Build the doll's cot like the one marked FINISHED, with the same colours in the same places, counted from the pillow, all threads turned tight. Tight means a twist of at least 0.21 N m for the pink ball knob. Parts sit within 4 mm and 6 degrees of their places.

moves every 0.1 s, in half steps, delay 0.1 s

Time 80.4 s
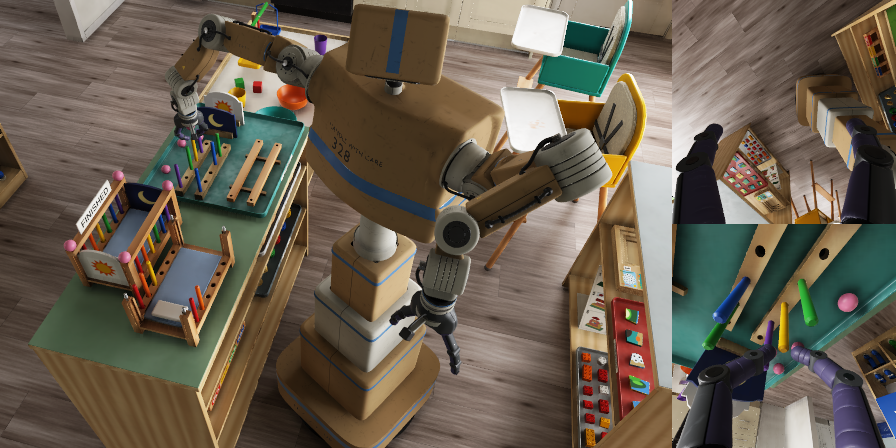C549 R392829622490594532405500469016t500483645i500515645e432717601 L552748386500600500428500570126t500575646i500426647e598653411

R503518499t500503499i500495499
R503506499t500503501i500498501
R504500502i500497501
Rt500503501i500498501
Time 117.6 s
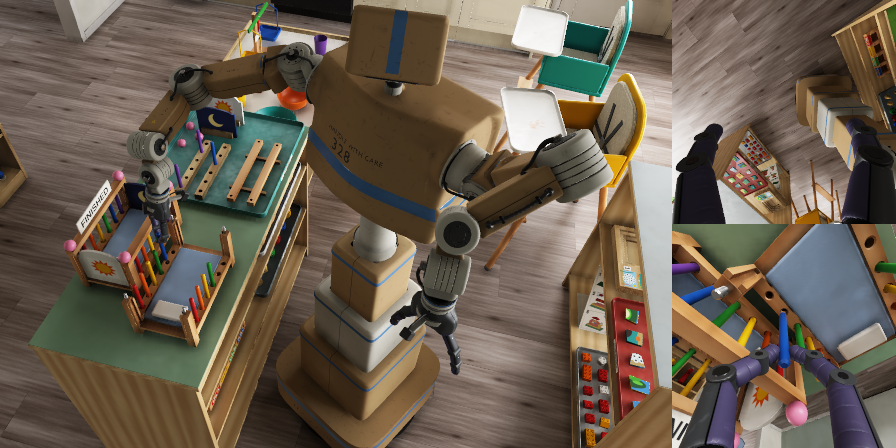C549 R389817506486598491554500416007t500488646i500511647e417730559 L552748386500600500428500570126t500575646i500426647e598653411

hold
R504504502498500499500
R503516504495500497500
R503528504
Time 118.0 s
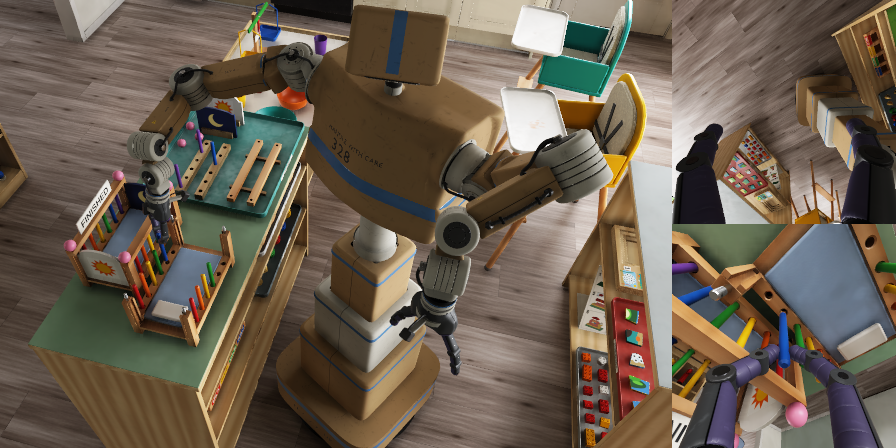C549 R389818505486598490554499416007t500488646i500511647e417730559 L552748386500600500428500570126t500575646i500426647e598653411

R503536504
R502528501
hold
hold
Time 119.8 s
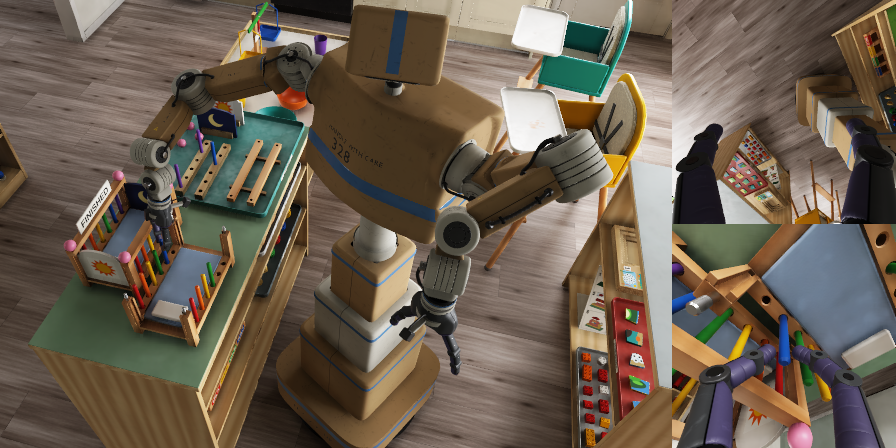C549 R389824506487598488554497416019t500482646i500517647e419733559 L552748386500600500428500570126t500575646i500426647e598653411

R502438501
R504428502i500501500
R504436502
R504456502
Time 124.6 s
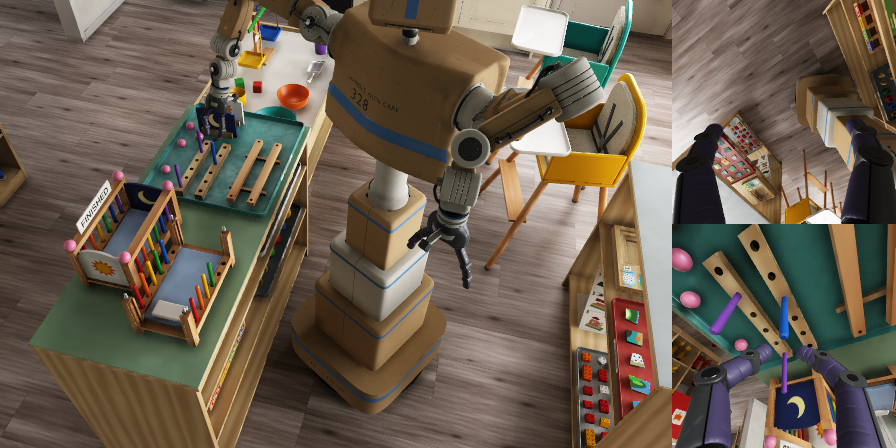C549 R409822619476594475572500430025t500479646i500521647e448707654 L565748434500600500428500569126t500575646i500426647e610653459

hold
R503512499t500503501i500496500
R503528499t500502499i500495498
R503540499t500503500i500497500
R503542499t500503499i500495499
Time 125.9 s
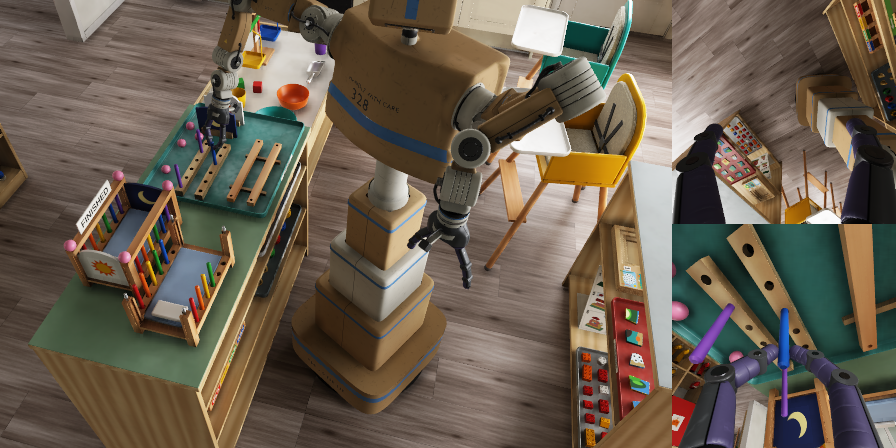C549 R409833619476594475572500430009t500487646i500512647e446716651 L565748434500600500428500569126t500575646i500426647e611653459

Rt500507496i500488494
hold
R502494501t500508497
R503478499i500489496
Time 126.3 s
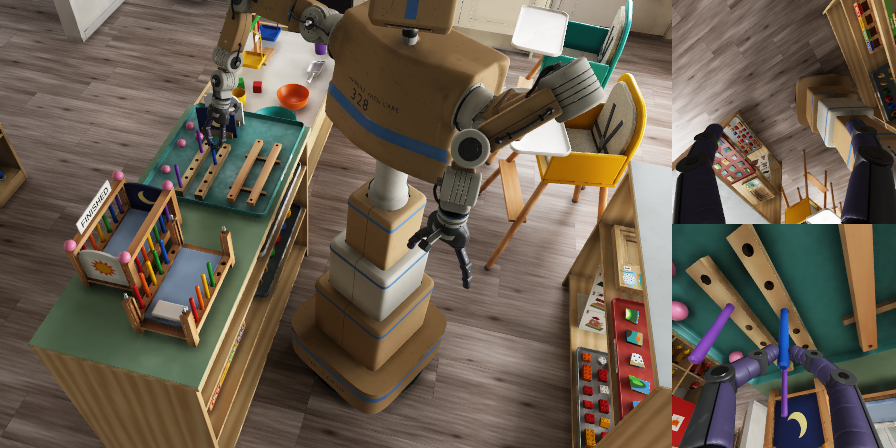C549 R409833619476594475572500430007t500487645i500511646e446716651 L565748434500600500428500569126t500575646i500426647e611653459

R504460497
R505446485
R506442463
R510450432
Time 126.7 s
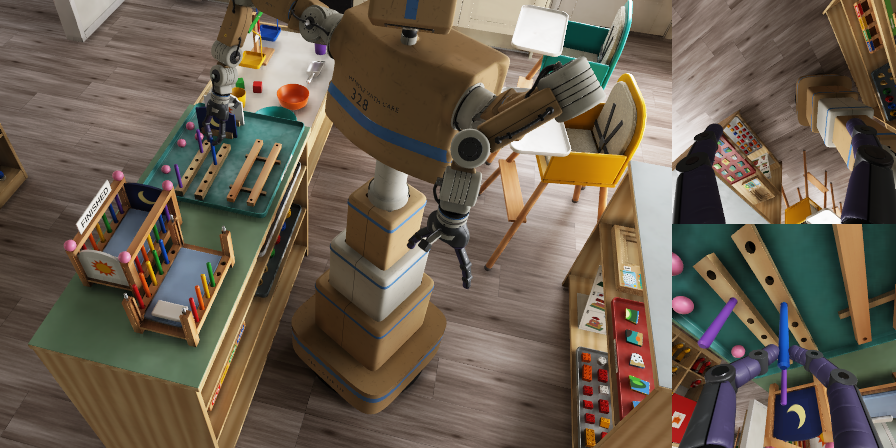C549 R409827618476594475572500430007t500488646i500511646e447711653 L565748434501600500428500569126t500575646i500426647e611653459

R514460405
R517470391
R516476388
R517478386
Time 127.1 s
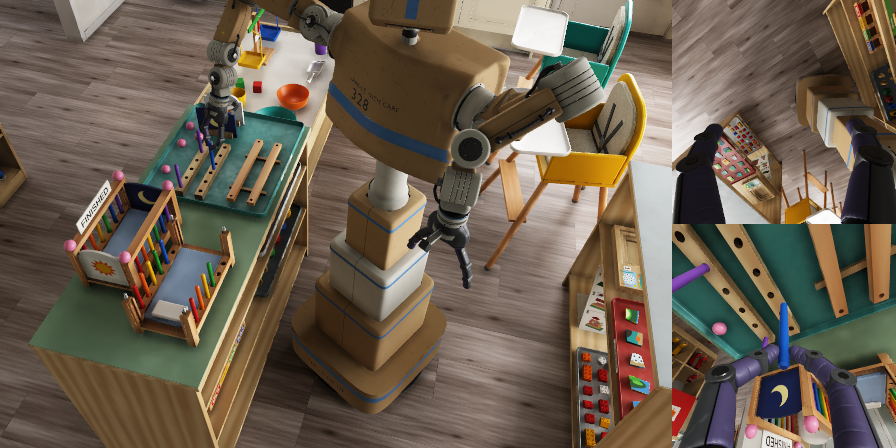C549 R412818601476594475572500430007t500488646i500511646e446710651 L565748434500600500428500569126t500575646i500426647e610653459

R517480384
R517482386e461550433
R515482385
R514482387
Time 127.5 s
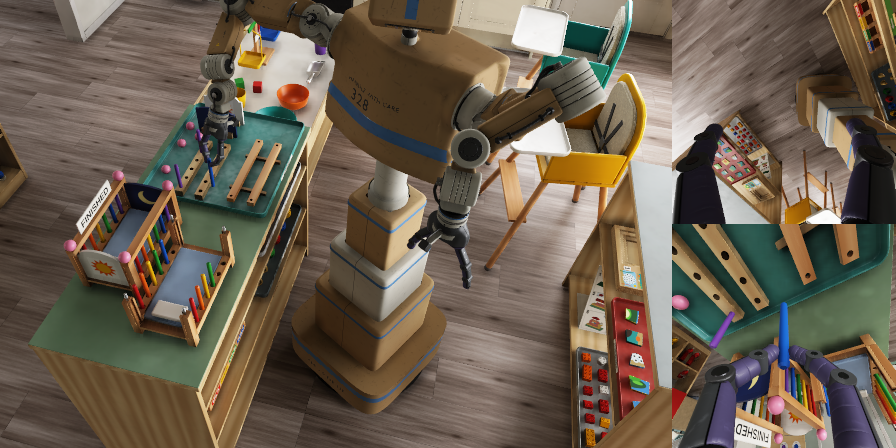C549 R415815577476594475572500430007t500488646i500511646e439720642 L565748434501600500428500569126t500575646i500426647e611653459

R515486385
R515486385
R515488385
R512490386
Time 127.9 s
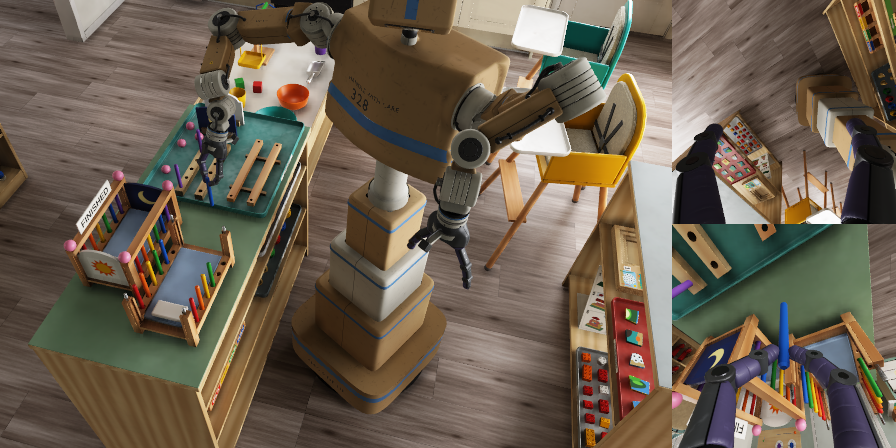C549 R417812554476594475572500430007t500488646i500511646e433729623 L565748434501600500428500569126t500575646i500426647e611653459

R509492387
R508496384
R506500385
R511506388
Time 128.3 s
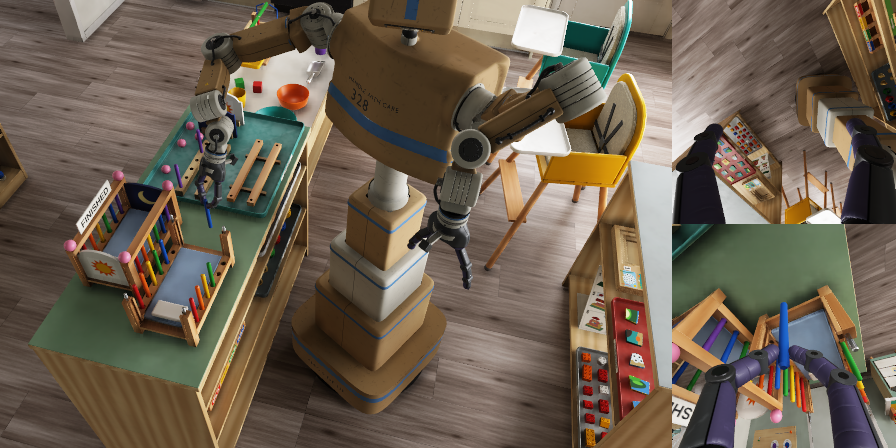C549 R419811530476594475572500430007t500488646i500511646e431734599 L565748434500600500428500569126t500575646i500426647e611653459

R519510390e527502387
R532516396
R538518405
R538516429
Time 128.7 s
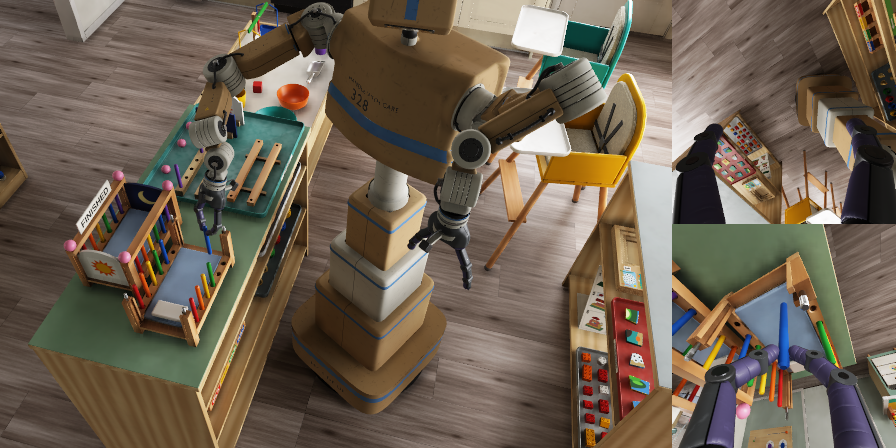C549 R422814507476594476572500430007t500488646i500511646e437735577 L565748434500600500428500569126t500575646i500426647e611653459

R529512458
R517506484
hold
R501498503
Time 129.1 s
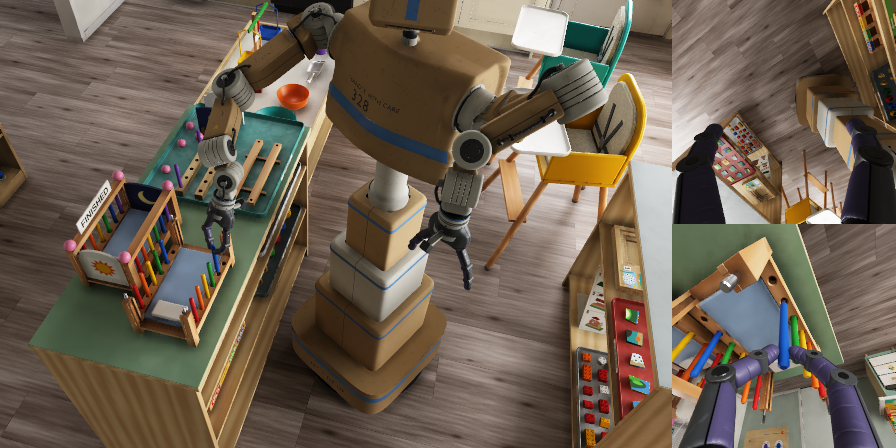C549 R428817496476594476572500430007t500488646i500511646e443737566 L565748434500600500428500569126t500575646i500426647e611653459

hold
R501496503
R501498503
R500514504498498499500
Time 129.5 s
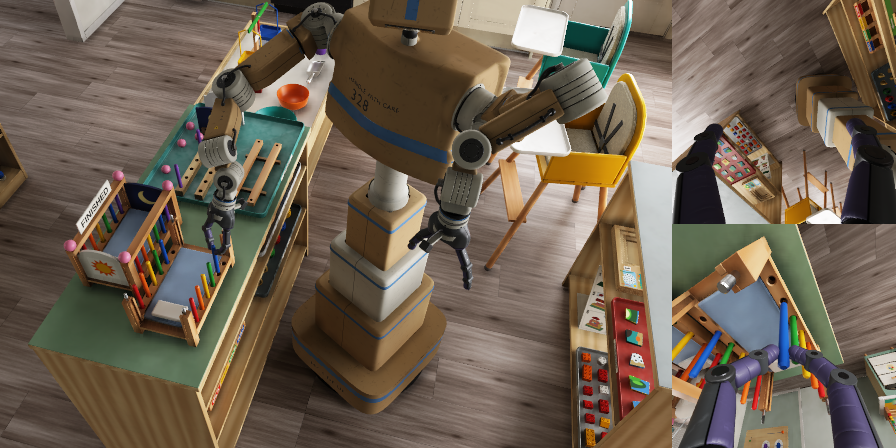C549 R428817496476594475572500430007t500488646i500511646e443737566 L565748434500600500428500569126t500575646i500426647e611653459

R497530505
R497534505498500499500
R500530504
R501516503
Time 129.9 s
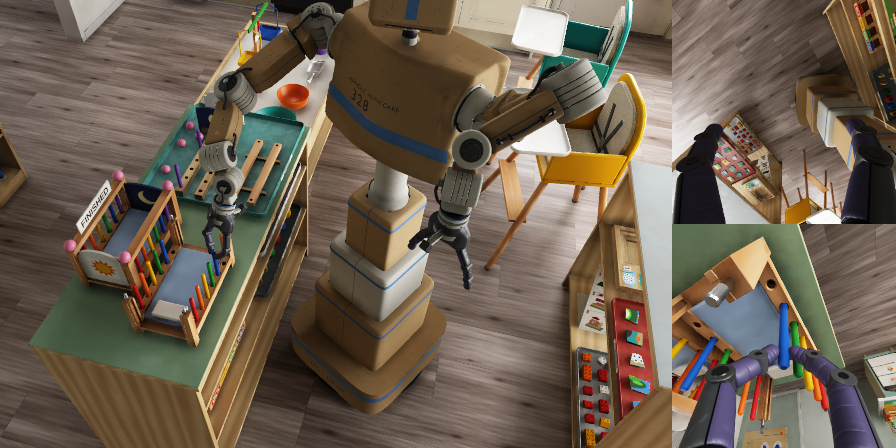C549 R428823496477594475572499431007t500488646i500511646e444739566 L565748434500600500428500569126t500575646i500426647e611653459

R501504503
hold
hold
hold
hold
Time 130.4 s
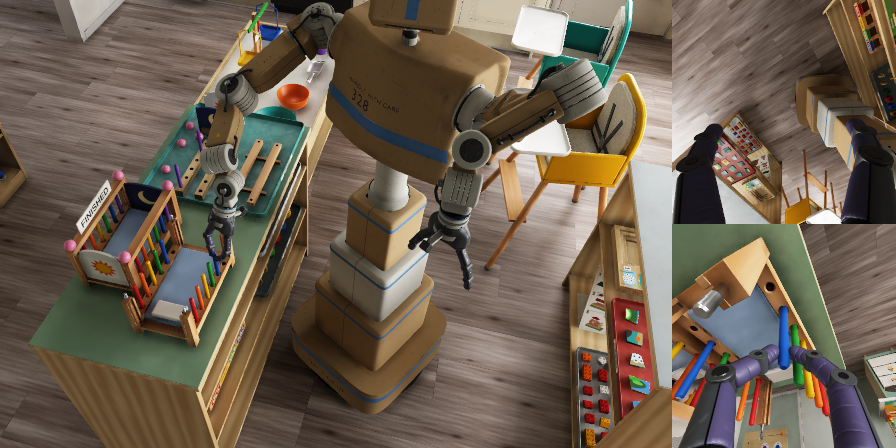C549 R428825496477594474572499431007t500488646i500511646e445740566 L565748434500600500428500569126t500575646i500426647e611653459

R500496504
R498496508
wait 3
Rt500504498i500493497
Rt500501500i500499500
Rt500498500i500502500
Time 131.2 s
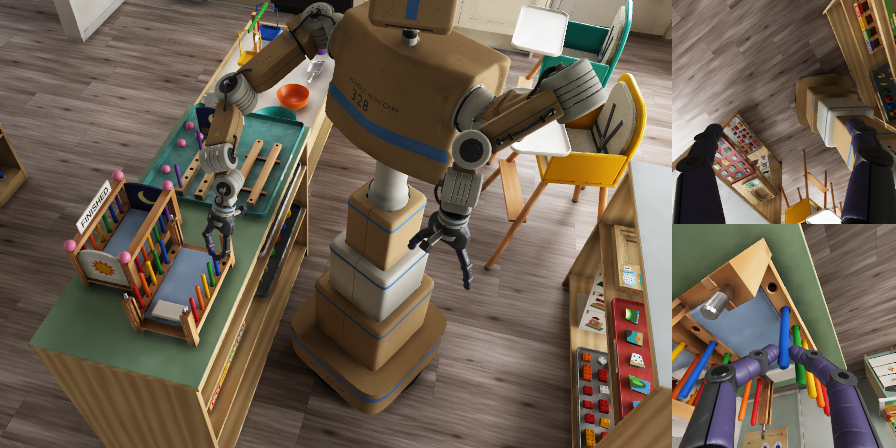C549 R428825496477594474572499431009t500487646i500512647e444740567 L565748434500600500428500569126t500575646i500426647e611653459

Rt500497500i500503500
hold
hold
R501490503t500495500i500507500
R501474503t500495500
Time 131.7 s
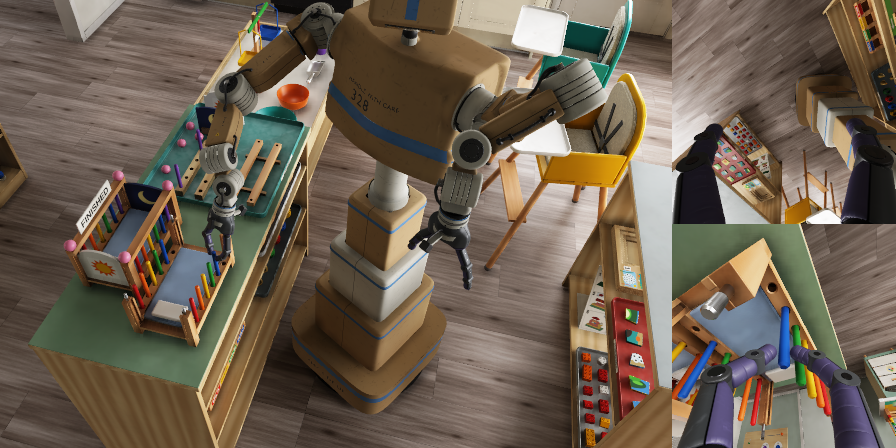C549 R428825497477594474572499431014t500484646i500514646e444740567 L565748434500600500428500569126t500575646i500426647e611653459

R500452504t500495500
R500432504
R493430519
R479448548
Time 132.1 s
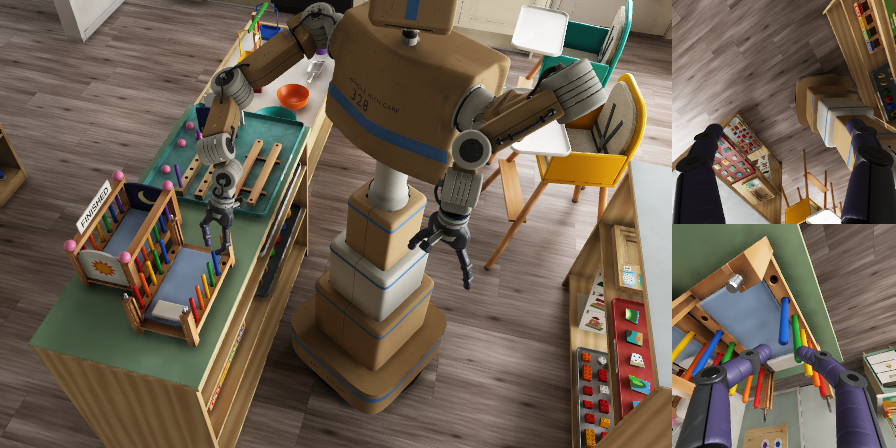C549 R428815497476594474572499431025t500479646i500520646e442737568 L565748434500600500428500569126t500575646i500426647e611653459

R467472579
R458488597
R456494603
R453496604
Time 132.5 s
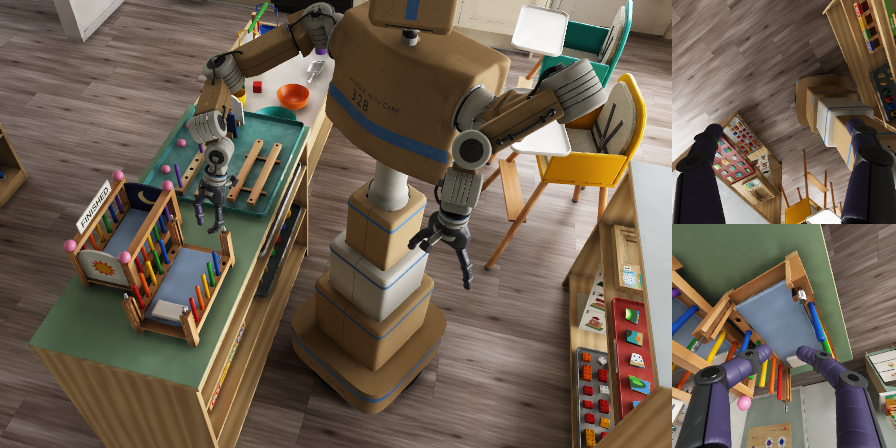C549 R421810512476594474572499431026t500478646i500521646e435734581 L565748434500600500428500569126t500575646i500426647e611653459

R455498605e480484594
R456500601
R456500603
R456500603
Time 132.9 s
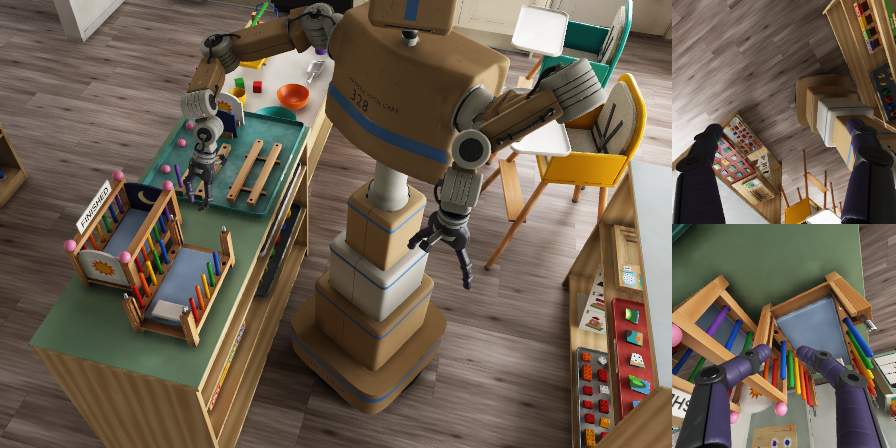C549 R411810533476594474572499431026t500478646i500521646e430732601 L565748434500600500428500569126t500575646i500426647e611653459

R456500603502500501500
R457500599
R456502603
R456504603
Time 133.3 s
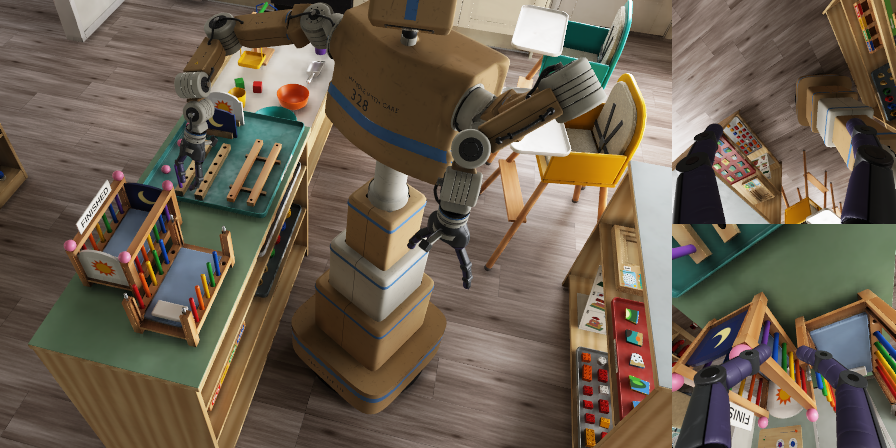C549 R401810554476594475572500431026t500478646i500521646e431728619 L565748434500600500428500569126t500575646i500426647e611653459

R456502603
R457502599
R456502601
R458502597
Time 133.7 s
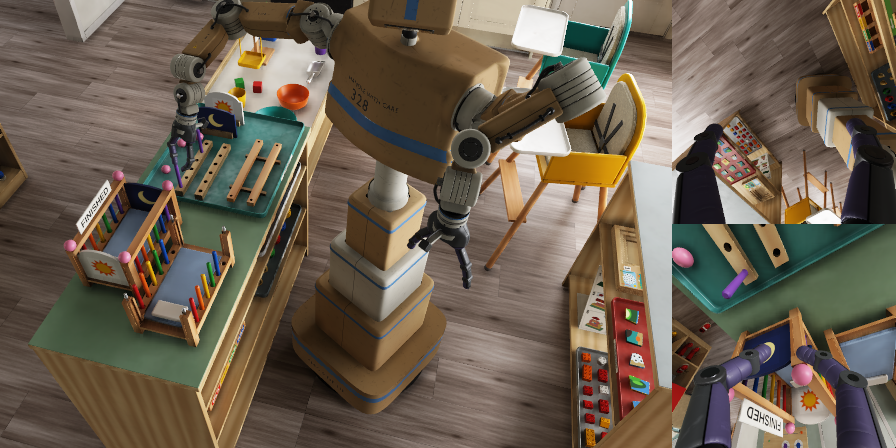C549 R391812575476594475572500431026t500478646i500521646e435723633 L565748434500600500428500569126t500575646i500426647e611653459

R464500585
R474500563
R486498540
R497498516
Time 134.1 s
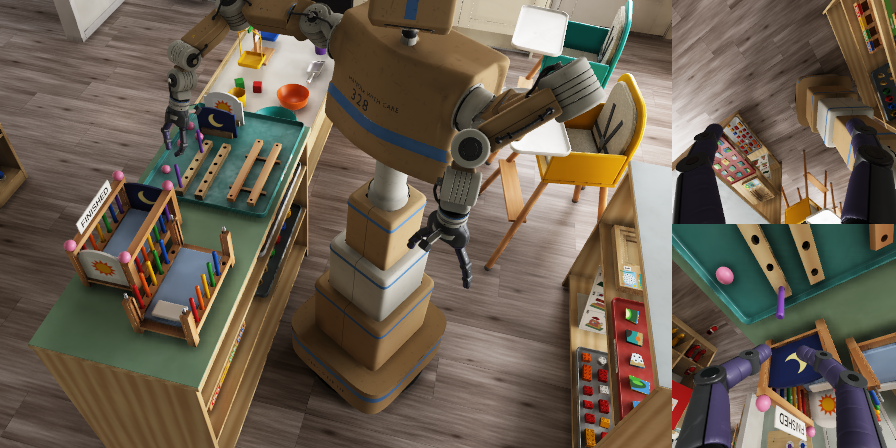C549 R384812590477594475572499431026t500478646i500521646e438720639 L565748434500600500428500569126t500575646i500426647e611653459

R502496505
hold
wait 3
R505498498
R506498496
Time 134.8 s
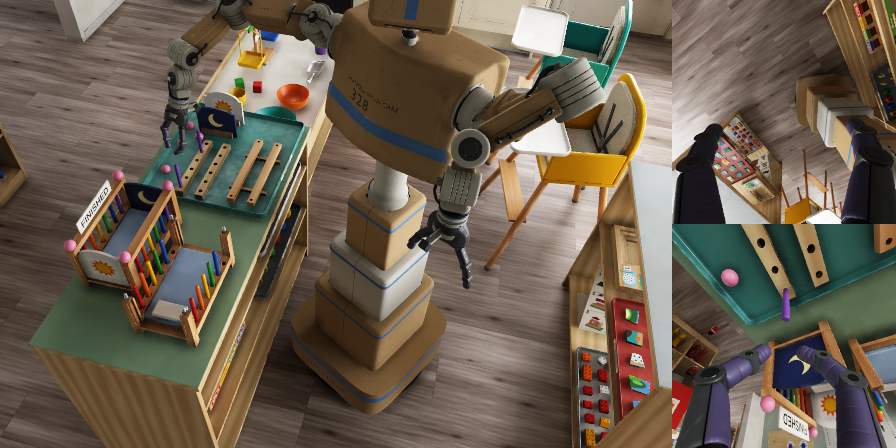C549 R384812592476594475572500431026t500478646i500521646e438720640 L565748434500600500428500569126t500575646i500426647e611653459

hold
R503496499
hold
hold
R504502500 L504506500
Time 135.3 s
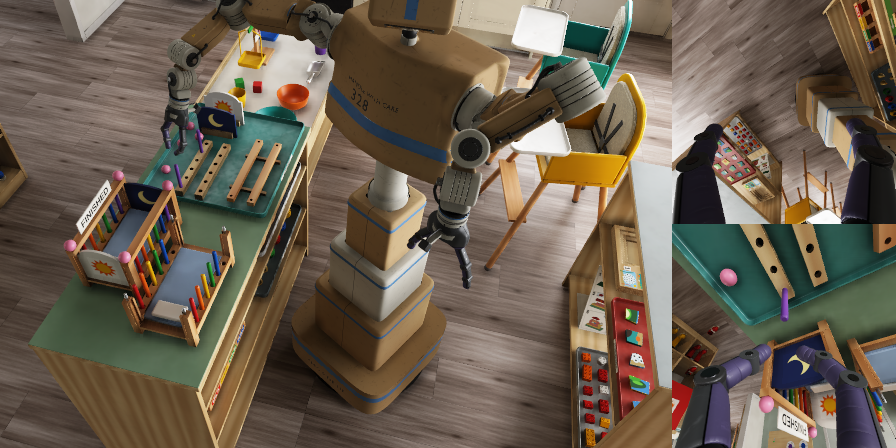C549 R384813591476594475572500431026t500478646i500521646e438720640 L565748434500600500428500569126t500575646i500426647e611653459

R504518500e499528497 L504520500e495518497
R503534499e501550498 L504536500e494536499
R504542502e503564499 L504542502e496546500
R502534501e504558502 L502536501e497542501
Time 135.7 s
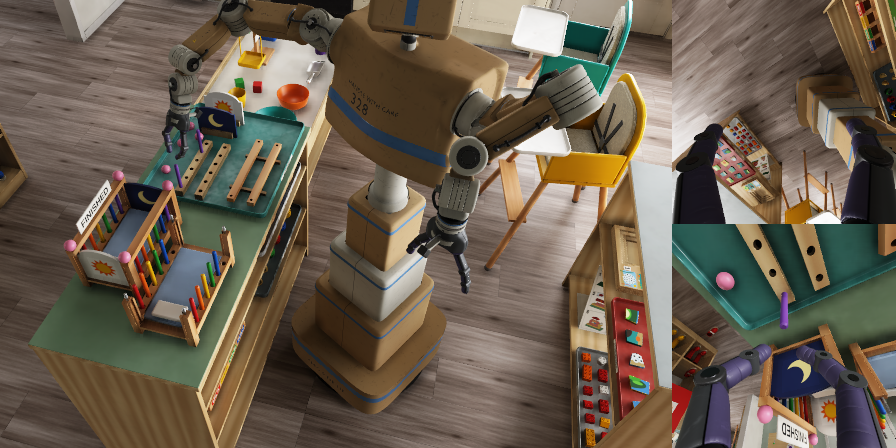C549 R384818591476594475572500431026t500478646i500521646e438725640 L565754434501600500428500569126t500575646i500426647e610657459

R504522502e503544499 L503524499e497530501
R503506499e501524498
hold
hold
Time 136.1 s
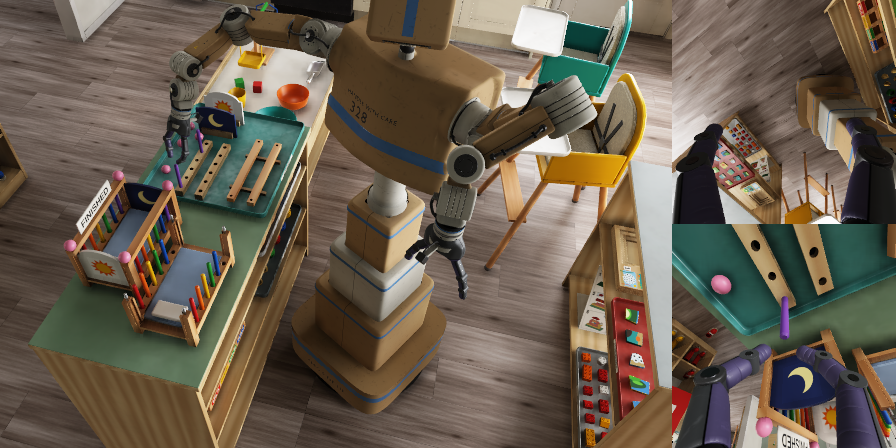C549 R384822591476594475572500431026t500478646i500521646e439733640 L565758434500600500428500569126t500575646i500426647e611663459

L504500502
hold
R504504502t500501500i500498500
R504516502502502501500t500504499i500493498
R504530500t500501500i500499500
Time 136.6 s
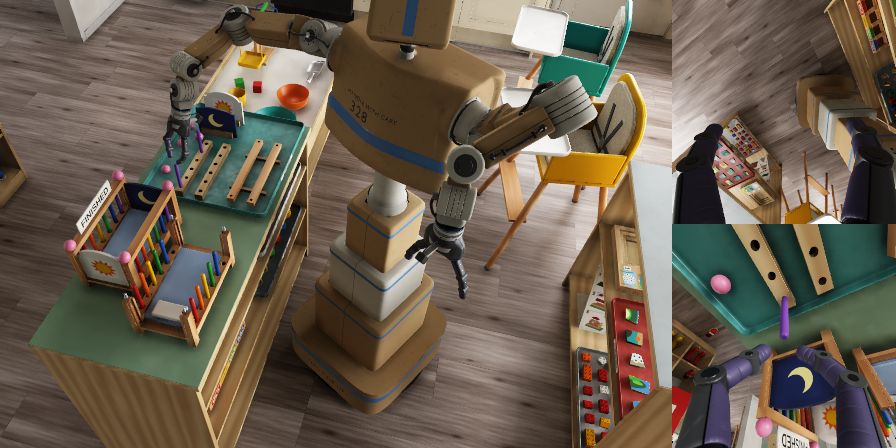C549 R384823591476594475572500431026t500478646i500521646e439733640 L565758434500600500428500569126t500575646i500426647e610662459

R503540499t500504499i500495498
R503540499500500500500t500500501i500501500
R503528499t500503499i500495499
R504514500t500503501i500499502
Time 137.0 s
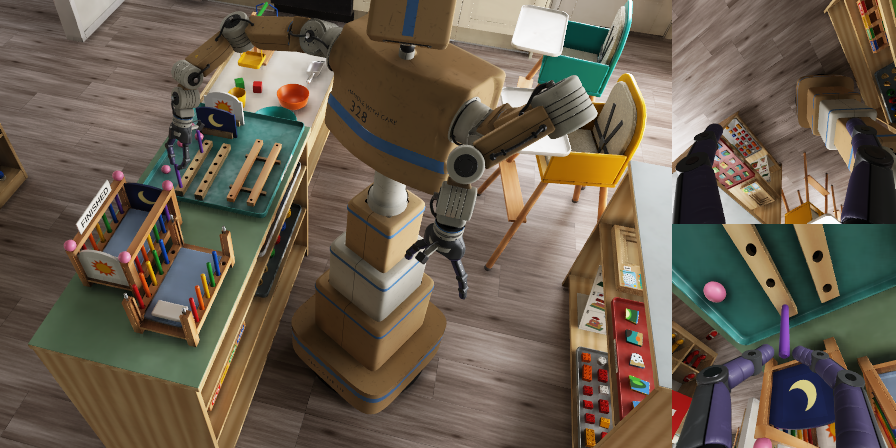C549 R384831591476594476571500430018t500482645i500516645e439738638 L565758434500600500428500569126t500575646i500426647e610662459

Rt500504500i500498501
R504500502t500503501i500498501
Rt500504500i500496500
Rt500504500i500496500
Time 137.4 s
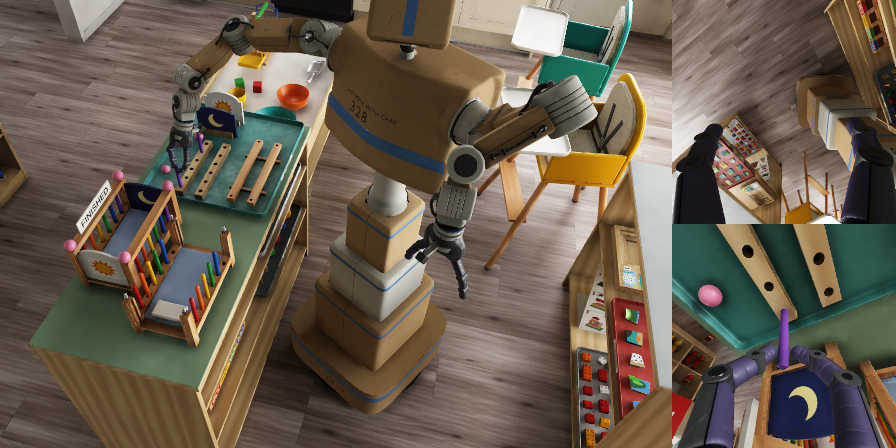C549 R384833591476594476571500430013t500485646i500514646e439739637 L565758434500600500428500569126t500575646i500426647e611662459

Rt500505500i500496500
Rt500502499i500497499
Rt500504498i500492497
R503496499t500507496i500487494
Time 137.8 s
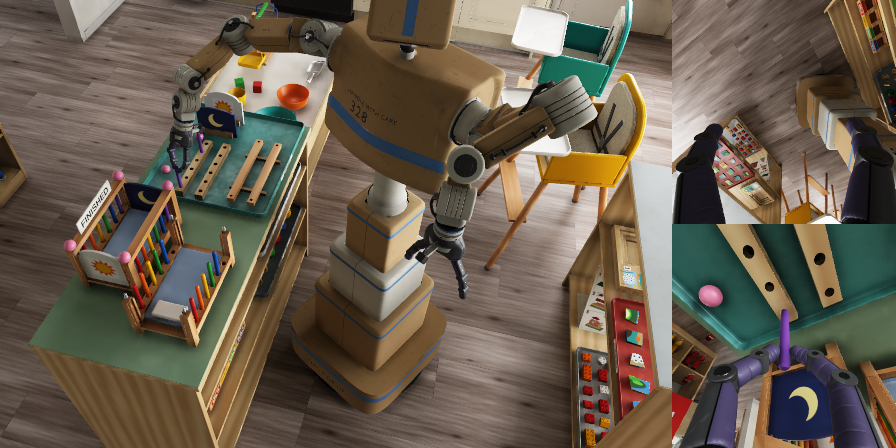C549 R384833591476594476571500430009t500488647i500513647e439740637 L565758434500600500428500569126t500575646i500426647e610662459

R503488499
R503472499t500508497i500488495
R505452498
R507432490
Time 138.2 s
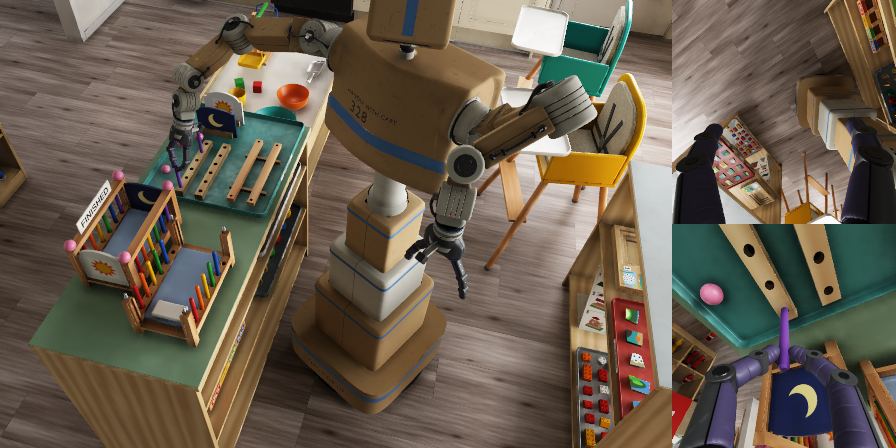C549 R384831591476594476571500430007t500488646i500511646e439738638 L565758434501600500428500569126t500575646i500426647e610662459

R514424471
R524430440
R533448416
R537464403
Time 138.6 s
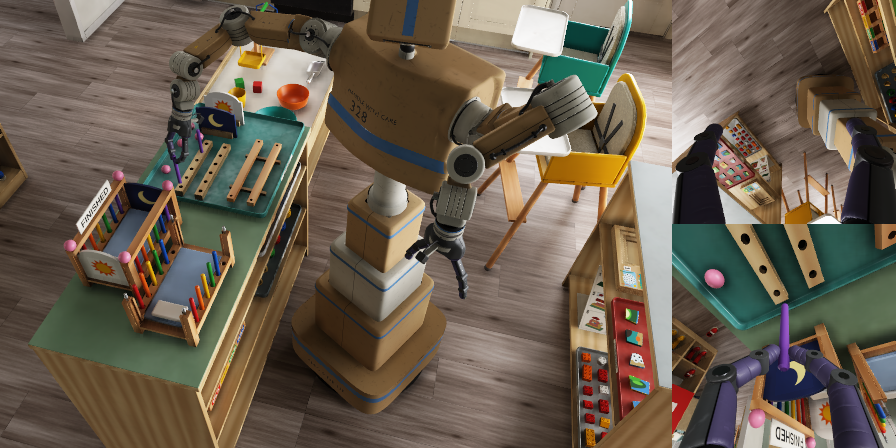C549 R386818585476594476571500430007t500488646i500511646e439733639 L565758434500600500428500569126t500575646i500426647e610662459

R536476400
R537484398
R539488399
R540492397e479520415
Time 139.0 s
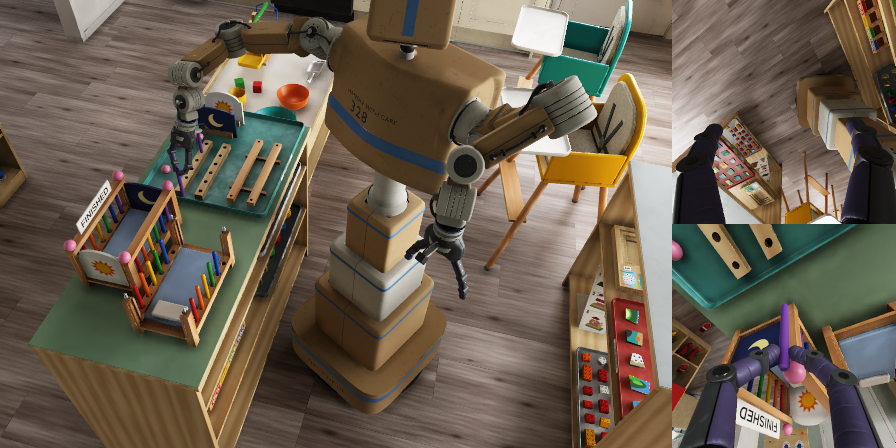C549 R394813565476594476571500430007t500488646i500511646e435739628 L565758434501600500428500569126t500575646i500426647e610662459

R538492396e479504410
R535492395e479492404
R527494396e485490400
R521498395e494496395
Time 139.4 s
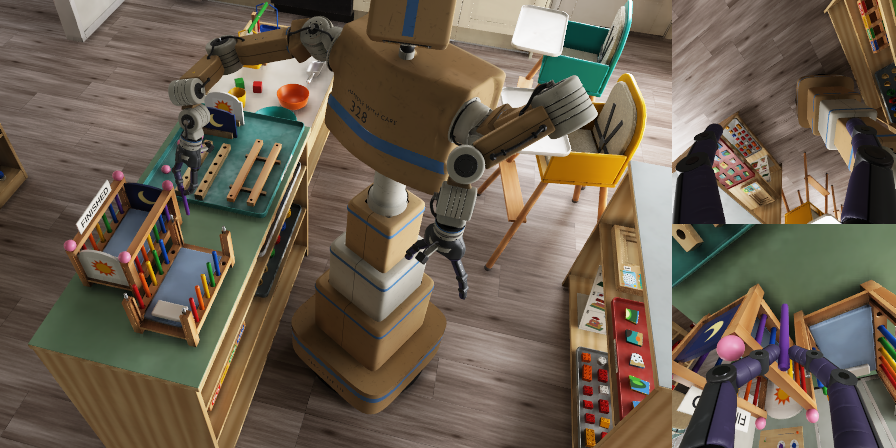C549 R401812543476594476571500430007t500488646i500511646e431741611 L565758434500600500428500569126t500575646i500426647e611662459

R507502397
R491506403
R469506421
R448506455
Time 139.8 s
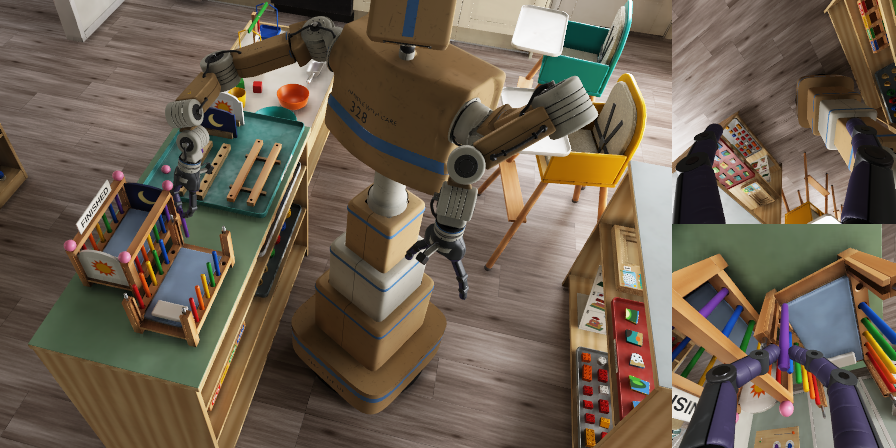C549 R402812522476594476571500430007t500488646i500511646e431740590 L565758434500600500428500569126t500575646i500426647e611662459

R444512482
R462522500
R482524505
R495514506
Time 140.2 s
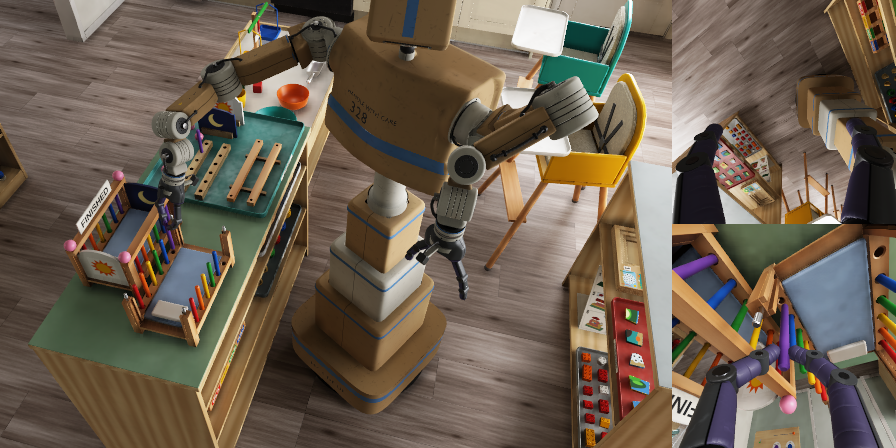C549 R393816515477594476571500430007t500488646i500511646e433739579 L565758434500600500428500569126t500575646i500426647e611662460

hold
hold
hold
hold
hold
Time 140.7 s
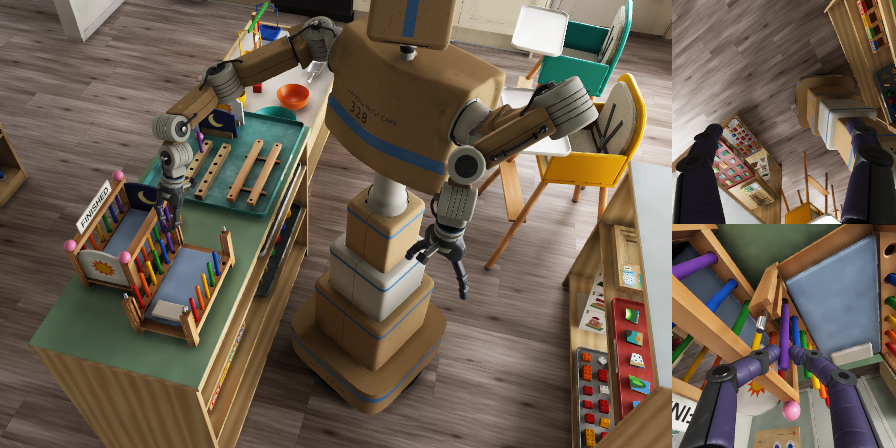C549 R392818515476594476571500430007t500488646i500511646e434740579 L565758434500600500428500569126t500575646i500426647e611662459

R502496505
hold
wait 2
R505514504
R505530504
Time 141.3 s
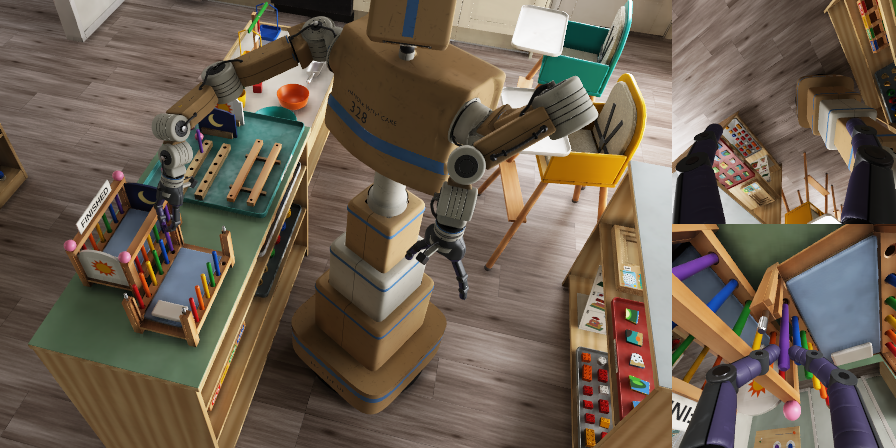C549 R392818516476594476571500430007t500488646i500511646e434740579 L565758434500600500428500569126t500575646i500426647e611662459

R505536504
R504528502
R504516502
hold
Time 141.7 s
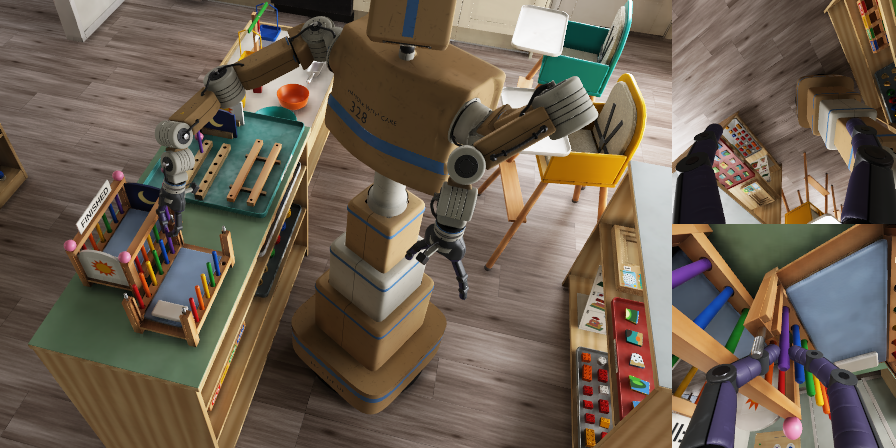C549 R392824516476594476571500430007t500488646i500511646e435743578 L565758434500600500428500569126t500575646i500426647e611662459

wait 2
Rt500504499i500494498
Rt500499500i500499500
Rt500498500i500502500
R503498504t500497500i500503500
hold
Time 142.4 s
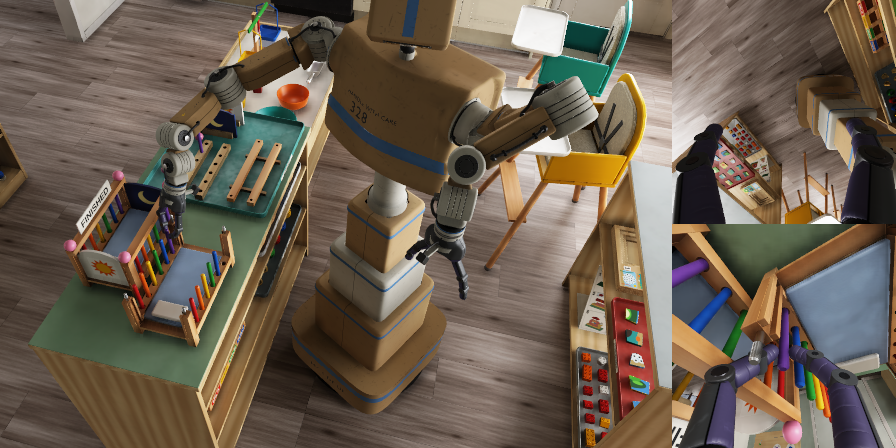C549 R392825516476594476571500430010t500486646i500513646e435743578 L565758434500600500428500569126t500575646i500426647e611662459

hold
Rt500499500i500501500
Rt500499500i500501500
R503484504t500494500i500506500
